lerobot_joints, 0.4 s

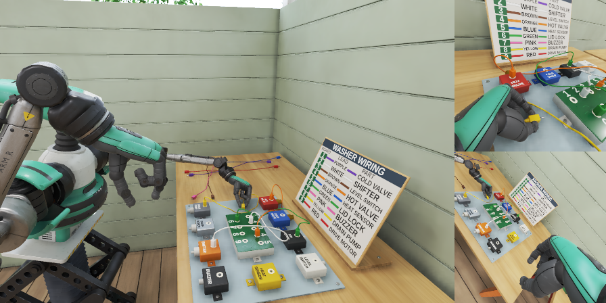R joints 100 73 -32 93 100 -110 -5, 417 -388 378, 1 0 -100, 85 52 1, 15, tips 15 26 125, 15 68 125, 7 44 74, -10 40 66, -21 39 59. L joints 63 53 -55 80 98 -41 21, 641 194 25, -3 -70 -71, -100 3 1, 3, tips 13 -34 125, 16 -57 126, 7 -45 63, -10 -43 56, -22 -42 51. Torso joints 205. Base. Camera 557 -797 594, 1 95 -32, 100 -2 0
{"right_j1.pos": 99.7, "right_j2.pos": 72.8, "right_j3.pos": -32.4, "right_j4.pos": 93.0, "right_j5.pos": 100.1, "right_j6.pos": -110.0, "right_j7.pos": -5.4, "right_grip.pos": 16, "right_thumb_x.pos": 14.8, "right_thumb_y.pos": 25.6, "right_thumb_z.pos": 124.7, "right_index_x.pos": 15.2, "right_index_y.pos": 68.0, "right_index_z.pos": 125.3, "right_middle_x.pos": 6.5, "right_middle_y.pos": 44.0, "right_middle_z.pos": 73.9, "right_ring_x.pos": -10.0, "right_ring_y.pos": 40.4, "right_ring_z.pos": 66.2, "right_little_x.pos": -21.5, "right_little_y.pos": 39.4, "right_little_z.pos": 59.3, "left_j1.pos": 62.7, "left_j2.pos": 52.5, "left_j3.pos": -55.2, "left_j4.pos": 80.5, "left_j5.pos": 98.3, "left_j6.pos": -41.4, "left_j7.pos": 21.1, "left_grip.pos": 3, "left_thumb_x.pos": 13.3, "left_thumb_y.pos": -33.7, "left_thumb_z.pos": 124.7, "left_index_x.pos": 15.8, "left_index_y.pos": -57.4, "left_index_z.pos": 125.9, "left_middle_x.pos": 6.8, "left_middle_y.pos": -45.3, "left_middle_z.pos": 62.9, "left_ring_x.pos": -10.0, "left_ring_y.pos": -43.3, "left_ring_z.pos": 55.6, "left_little_x.pos": -21.8, "left_little_y.pos": -41.8, "left_little_z.pos": 51.1, "t1.pos": 205.3, "forward.pos": 0.0, "left.pos": 0.0, "turn_left.pos": 0.0}

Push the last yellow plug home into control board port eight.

{"right_j1.pos": 99.7, "right_j2.pos": 72.8, "right_j3.pos": -32.4, "right_j4.pos": 93.0, "right_j5.pos": 100.1, "right_j6.pos": -110.0, "right_j7.pos": -5.4, "right_grip.pos": 16, "right_thumb_x.pos": 14.9, "right_thumb_y.pos": 25.6, "right_thumb_z.pos": 124.7, "right_index_x.pos": 15.1, "right_index_y.pos": 67.7, "right_index_z.pos": 125.3, "right_middle_x.pos": 6.5, "right_middle_y.pos": 43.9, "right_middle_z.pos": 73.7, "right_ring_x.pos": -10.0, "right_ring_y.pos": 40.4, "right_ring_z.pos": 65.7, "right_little_x.pos": -20.8, "right_little_y.pos": 39.5, "right_little_z.pos": 58.7, "left_j1.pos": 62.7, "left_j2.pos": 52.6, "left_j3.pos": -55.2, "left_j4.pos": 80.6, "left_j5.pos": 98.2, "left_j6.pos": -41.4, "left_j7.pos": 21.3, "left_grip.pos": 0, "left_thumb_x.pos": 15.8, "left_thumb_y.pos": -46.8, "left_thumb_z.pos": 120.8, "left_index_x.pos": 17.7, "left_index_y.pos": -44.4, "left_index_z.pos": 121.6, "left_middle_x.pos": 6.8, "left_middle_y.pos": -45.1, "left_middle_z.pos": 63.5, "left_ring_x.pos": -10.2, "left_ring_y.pos": -42.7, "left_ring_z.pos": 55.7, "left_little_x.pos": -21.3, "left_little_y.pos": -41.3, "left_little_z.pos": 51.7, "t1.pos": 205.4, "forward.pos": 0.0, "left.pos": -0.1, "turn_left.pos": 0.0}
